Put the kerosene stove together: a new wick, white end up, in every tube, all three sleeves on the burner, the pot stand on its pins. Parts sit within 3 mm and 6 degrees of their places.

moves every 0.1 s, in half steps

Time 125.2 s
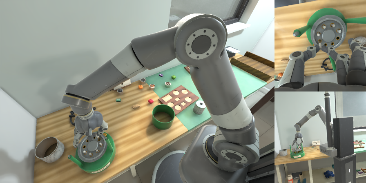C546 R446649320495600499405495470002t500487675i530596675m500513677r470596676e536533321

R500514500i500499501r500499500
R500516500r500499501
R500520500
R502528501
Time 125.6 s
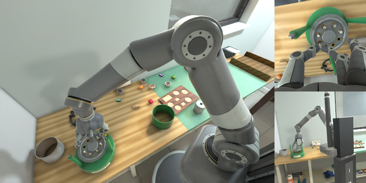C546 R446653320495600499405495470002t500487675i530596676m500513677r470595676e535534322

R502532501
R502532501
R500526500
R500518500
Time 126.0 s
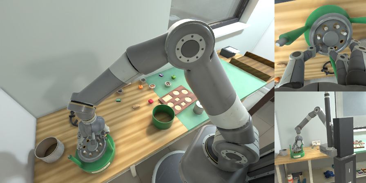C546 R446659320495600499405495470002t500487675i530595676m500513677r470595676e532536323

R500510500
hold
R502504501
hold
Rt500518492i500499500m500470484
R502502501t500506498i500499500m500489496
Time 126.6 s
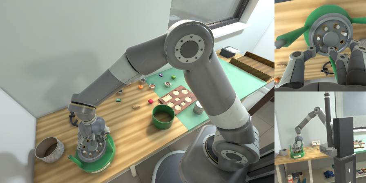C546 R446660319495600499405495470002t500487674i530595676m500513677r470595676e532536323

R502500501t500499500i500501500m500501500
R502498501t500498500i500501500m500501500
R502496501t500496500m500502500
R499488502t500496500
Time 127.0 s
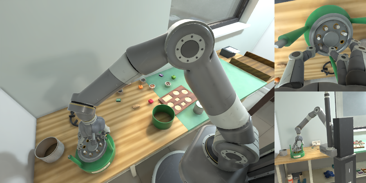C546 R446659320495600499405495470008t500485674i530596676m500517678r470595676e532536323

R497478501t500496500m500501499
R488476497t500498500
R484482492t500497501i500514492m500501500r500514492
R478492491t500497501i500520488m500502501r500517491
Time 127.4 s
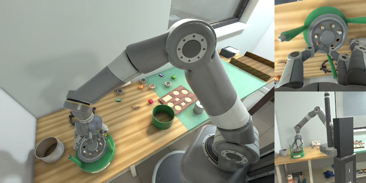C546 R443655319495600499405495470012t500482675i530603673m500517677r470602673e532535322

R479500492t500497501i500522486r500517490
R487512496i500515489r500516489
R496522500i500509493r500512491
Rr500508493
